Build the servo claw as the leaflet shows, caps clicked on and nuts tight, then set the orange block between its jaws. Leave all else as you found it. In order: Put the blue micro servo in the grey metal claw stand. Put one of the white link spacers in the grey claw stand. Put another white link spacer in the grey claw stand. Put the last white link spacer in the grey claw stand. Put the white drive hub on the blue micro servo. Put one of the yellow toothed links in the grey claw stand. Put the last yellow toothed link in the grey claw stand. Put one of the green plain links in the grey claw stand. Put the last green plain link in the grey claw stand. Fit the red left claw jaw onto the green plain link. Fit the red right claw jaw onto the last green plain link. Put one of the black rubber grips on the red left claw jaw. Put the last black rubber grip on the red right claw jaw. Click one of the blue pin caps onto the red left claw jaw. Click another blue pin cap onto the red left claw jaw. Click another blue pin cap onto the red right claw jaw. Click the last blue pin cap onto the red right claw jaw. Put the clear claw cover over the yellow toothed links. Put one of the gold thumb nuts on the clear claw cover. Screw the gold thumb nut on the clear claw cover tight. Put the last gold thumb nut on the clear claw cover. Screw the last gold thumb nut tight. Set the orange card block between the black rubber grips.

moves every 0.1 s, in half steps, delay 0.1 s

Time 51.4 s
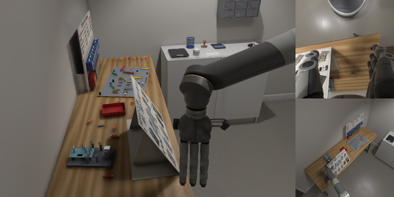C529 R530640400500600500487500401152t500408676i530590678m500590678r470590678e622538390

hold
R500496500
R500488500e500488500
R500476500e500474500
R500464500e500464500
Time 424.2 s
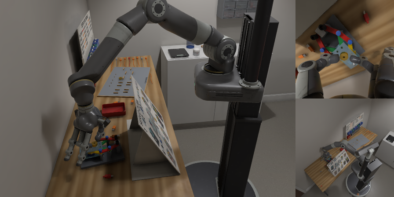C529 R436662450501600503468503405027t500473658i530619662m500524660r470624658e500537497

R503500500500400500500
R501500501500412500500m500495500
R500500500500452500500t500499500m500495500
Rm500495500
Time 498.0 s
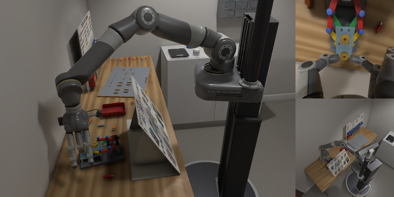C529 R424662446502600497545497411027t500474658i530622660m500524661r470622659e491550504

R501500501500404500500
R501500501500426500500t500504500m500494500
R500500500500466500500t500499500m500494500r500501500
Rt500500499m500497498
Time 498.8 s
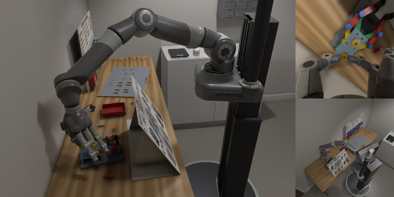C529 R424662446502600498568497427017t500477658i530619662m500518660r470620661e491551505

R499500499500598500500t500505498i500498502m500493497r500492506e507490493
R500500500500598500500i500492506m500492497r500492506
R499500501500596500500t500506497m500491496r500492505
R499500501500596500500r500493505
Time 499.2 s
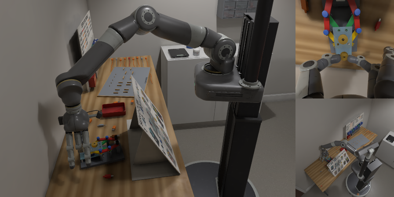C529 R423662446501600497509497400017t500477658i530614666m500518660r470612667e492549504

R499500501500596500500t500507497i500495503m500490495r500493504
R499500501500584500500t500504498i500498501m500493497r500497502
R500500500500546500500t500501499i500501499m500498499r500502499
Rt500499500i500503498m500501500r500505497
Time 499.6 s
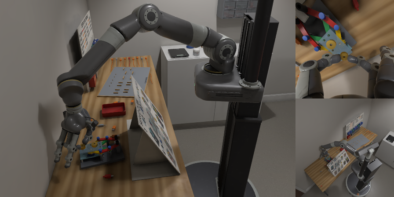C529 R423662447499600497447497416017t500477658i530608669m500517660r470605671e495546500

Rt500497500m500503500
R500500500500486500500t500496500m500504500
R501500499500448500500t500496500i500504498m500506500r500504497
R501500499500414500500t500498500i500508494r500509494
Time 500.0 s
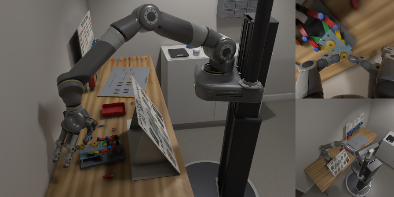C529 R423662446499600497454497411022t500475658i530611668m500520660r470610668e495546499

R500500503500404500500i500510492r500511492
R500500503500402500500i500508493r500509492
R501500501500402500500i500506495r500505495
R501500499500404500500t500506500i500504496m500495500r500505496
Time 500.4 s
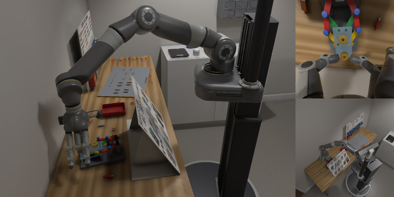C529 R424662447501600497535497406027t500473658i530622659m500524660r470619662e492550504

R500500500500406500500
R501500501500410500500m500495500
R500500500500442500500t500499500m500495500
R500500500500480500500m500495500
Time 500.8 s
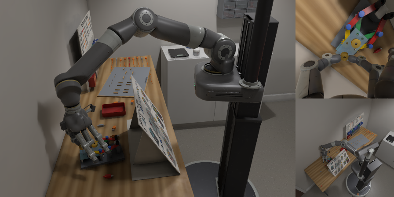C529 R424662447503600498581497442018t500478658i530624657m500519660r470622659e490552506

Rt500499499m500498499
R499500501500506500500t500502498i500498502m500496497r500500499
R499500501500540500500i500497503r500498502
R499500499500580500500t500504499i500496504m500495498r500497502e503492497
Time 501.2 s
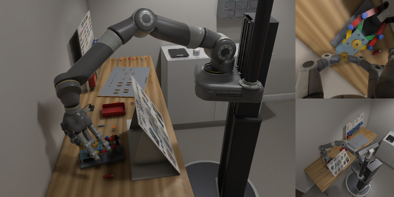C529 R424662447503600498580497441017t500477657i530624657m500518660r470621660e490552506

R499500499500596500500i500494505m500494497r500498501
R499500499500596500500t500504499i500492506m500493497r500498502
R499500499500596500500t500505498i500492506m500492496r500499500
R500500500500598500500i500492506m500491496r500500499
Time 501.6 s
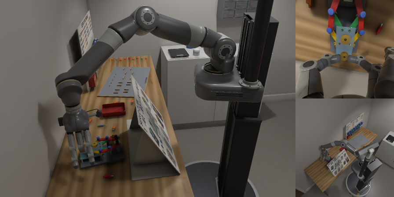C529 R424662446501600497521497402017t500477658i530616663m500518660r470615666e492550504

R499500501500596500500t500506498i500492505m500490496r500498501
R499500501500594500500i500493505r500492505
R500502500500570500500t500503499i500499501m500495498r500497503
R500502500500530500500t500500499i500505497m500500499r500502499
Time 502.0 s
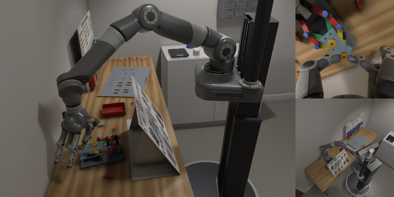C529 R423662447499600497451497413017t500477658i530608669m500517661r470610668e494547500

Rt500498500m500502500
Rt500497500m500504500
R500500500500472500500t500495500m500505500
R500498500500430500500t500497500i500504497m500505500r500503497
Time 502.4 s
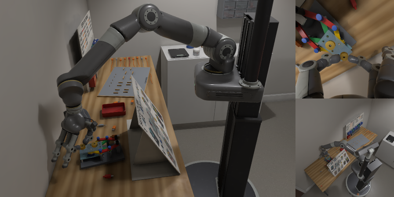C529 R423663447499600498448497415021t500476658i530613666m500520660r470614666e495546499

R501500501500408500500t500499500i500507494r500507494
R500500500499404501500i500509493r500508493
R501500499500402500500i500508494r500508494
R501500501500402500500i500505496r500505496
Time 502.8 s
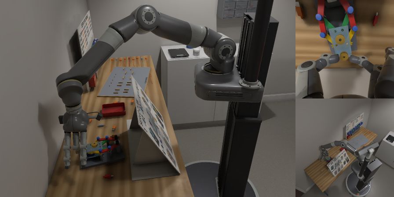C529 R423662446501600497524497403027t500474658i530622659m500524660r470622659e492549504

R501500501500404500500t500506500i500503498m500495500r500503498
R501500501500404500500t500505500
R500500500500420500500t500505500m500495500
R500500500500458500500t500499500m500495500
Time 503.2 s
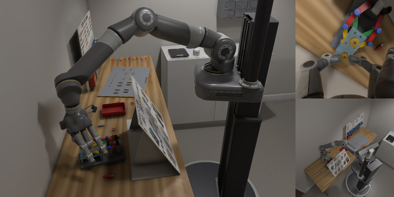C529 R424662447502600498581497441018t500478658i530624657m500519660r470623658e490552506

Rm500498500
R500500500500502500500t500501499i500499501m500496498r500500499
R499500501500518500500i500495504m500496497r500498502
R499500501500556500500t500504499i500494505m500495498r500497503e503496500
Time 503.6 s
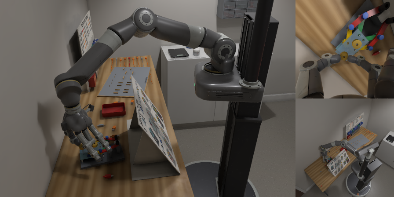C529 R424662446503600498581497441017t500477658i530623658m500518660r470621661e490552506

R500500500500588500500i500493505m500494498r500498502
R500500500500598500500t500504498i500492506m500493497r500497502
R500500500500598500500t500505498i500492506m500492496r500496503
R500500500500596500500i500493505m500491496r500496503
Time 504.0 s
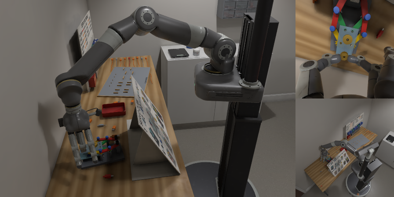C529 R423662446501600497522497403017t500477658i530614665m500518660r470615665e492549504

R500500500500596500500t500506497i500492505r500499501
R500500500500596500500i500492505m500490495
R500502500500590500500t500507497i500492505m500489495r500500499
R500500500500554500500i500493504m500488494r500498501
